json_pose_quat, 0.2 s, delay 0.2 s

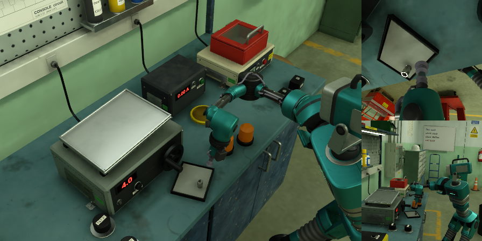R 410 -180 55, 26 8 -96, -87 -42 -27, 40. Camera 575 648 1034, -6 -73 -68, -100 8 0
{"arm": {"position": [0.410, -0.180, 0.055], "rotation": [0.102, -0.839, 0.527, -0.090], "gripper": 0.040}}

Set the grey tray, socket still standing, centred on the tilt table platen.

{"arm": {"position": [0.417, -0.178, 0.020], "rotation": [0.096, -0.840, 0.528, -0.084], "gripper": 0.000}}
